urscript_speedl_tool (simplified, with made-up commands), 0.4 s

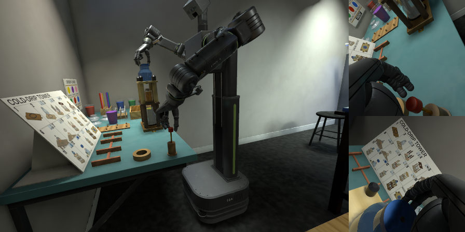R -172 -90 962, 1 100 0, -76 1 -65, 47, tips 13 8 104, 20 68 105, 4 67 105, -8 36 47, -18 35 43. L -27 180 571, 0 100 0, 66 0 -75, 38, tips 12 -13 105, 20 -64 106, 5 -63 106, -8 -33 55, -18 -33 50. Base. Camera 1032, -2 24 97, 100 7 0

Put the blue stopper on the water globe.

right: speedl(in_tool([0.000, 0.000, 0.000, 0.00, 0.00, 0.00]), a=5)
right: rq_move(153)
right: set_thumb([0.000, 0.000, 0.000])
right: set_index([0.000, 0.000, 0.000])
right: set_middle([0.000, 0.000, 0.000])
right: set_ring([0.000, 0.000, 0.000])
right: set_little([0.000, 0.000, 0.000])
left: speedl(in_tool([-0.001, -0.001, 0.001, 0.00, 0.00, 0.00]), a=5)
left: rq_move(150)
left: set_thumb([0.000, -0.007, -0.001])
left: set_index([0.000, 0.001, -0.002])
left: set_middle([0.000, 0.006, -0.001])
left: set_ring([0.000, 0.000, 0.000])
left: set_little([0.000, 0.000, 0.000])
set_base([0.000, 0.000, 0.000])
